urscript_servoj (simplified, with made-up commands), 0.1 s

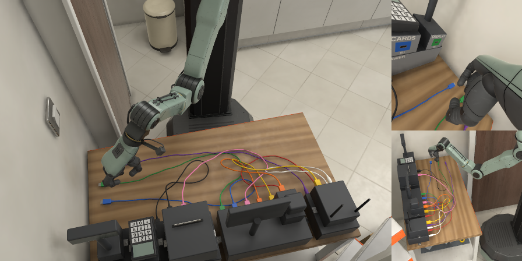R joints 30 39 90 -17 -94 25, 667 -386 110, 5 -1 -100, 49 -87 3, 19, tips 22 29 129, 23 83 131, 8 52 89, -13 48 80. Torso joints 573. Base. Camera 1149 -178 1108, -55 4 -84, 9 100 -2
servoj([0.5197, 0.6876, 1.5719, -0.3037, -1.6389, 0.4355])
rq_move(213)
set_thumb([0.022, 0.029, 0.129])
set_index([0.023, 0.083, 0.131])
set_middle([0.008, 0.052, 0.089])
set_ring([-0.013, 0.048, 0.080])
set_torso([0.573])
set_base([0.000, 0.000, 0.0000])

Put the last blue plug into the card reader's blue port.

servoj([0.5120, 0.6916, 1.5386, -0.3618, -1.6370, 0.5904])
rq_move(212)
set_thumb([0.022, 0.030, 0.129])
set_ring([-0.013, 0.049, 0.080])
set_base([0.000, 0.000, 0.0001])
